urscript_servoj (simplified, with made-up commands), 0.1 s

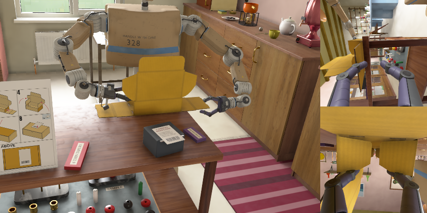R joints 77 34 -98 61 -10 66 -32, 481 -92 876, -11 98 -16, -99 -12 -1, 66, tips 0 -43 146, 0 40 146. L joints 49 52 -82 55 -17 78 35, 405 273 762, 13 -99 -7, -2 7 -100, 30, tips 0 24 146, 0 -23 147. Torso joints 391. Base. Camera 1841 -256 1497, -88 19 -44, 18 98 6
right: servoj([1.3398, 0.5848, -1.7075, 1.0579, -0.1785, 1.1465, -0.5520])
right: rq_move(121)
right: set_thumb([0.000, -0.043, 0.146])
right: set_index([0.000, 0.040, 0.146])
left: servoj([0.8486, 0.9060, -1.4339, 0.9634, -0.2997, 1.3639, 0.6031])
left: rq_move(194)
left: set_thumb([0.000, 0.024, 0.146])
left: set_index([0.000, -0.023, 0.147])
set_torso([0.391])
set_base([0.000, 0.000, 0.0000])

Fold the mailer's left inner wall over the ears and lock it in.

right: servoj([1.3245, 0.5797, -1.7116, 1.0413, -0.1756, 1.1510, -0.5587])
right: rq_move(108)
right: set_thumb([0.000, -0.045, 0.146])
right: set_index([0.000, 0.044, 0.146])
left: servoj([0.8472, 0.9282, -1.3906, 1.0612, -0.3208, 1.2830, 0.6194])
left: set_thumb([0.000, 0.023, 0.146])
set_base([0.000, 0.000, 0.0002])
